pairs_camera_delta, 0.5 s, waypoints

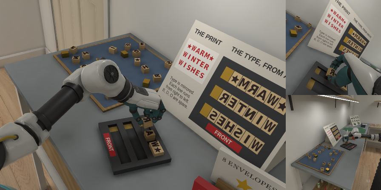R 11 69 859, 8 77 64, 94 -26 20, 23, tips 14 28 124, 23 65 125, 6 66 125, -10 43 56, -22 42 51. Base. Camera 635, 6 -80 -60

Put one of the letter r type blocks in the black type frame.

position x=-1 y=+12 z=+11 rotation rx=-0.1 ry=+1.6 rz=+0.8 grip=-14 thumb thumb_x=+1 thumb_y=+13 thumb_z=-3 index index_x=-1 index_y=-7 index_z=-2 middle middle_x=+0 middle_y=-6 middle_z=-2 ring ring_x=+0 ring_y=-1 ring_z=+1 little little_x=+1 little_y=-1 little_z=+1 | base forward=+0 left=+0 turn_left=+0.0
